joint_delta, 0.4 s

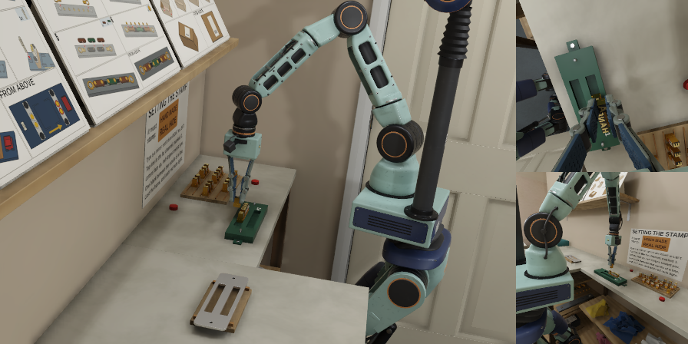R joints 6 29 37 114 -24 45 123, 426 180 917, 0 0 -100, 98 22 0, 15. Torso joints 346. Base. Camera -293 1864 1665, 34 -87 -35, -91 -40 10

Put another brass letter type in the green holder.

R469529484529465451552496 B500500500
